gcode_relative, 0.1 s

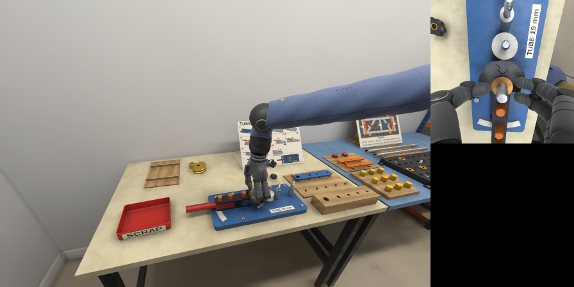R 700 0 76, 0 0 -100, -89 -46 0, 45, tips 0 -34 158, 15 33 160, -15 33 160. Base. Camera 145 20 585, 86 24 -44, 26 -97 0

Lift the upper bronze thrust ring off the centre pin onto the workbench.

G91 G1 X0.0 Y0.0 Z0.0 A0.0 B0.0 C0.0 S42.8
M100 (thumb) 0.0 2.2 0.2
M100 (index) 0.0 -3.3 0.1
M100 (middle) 0.0 -3.4 0.1
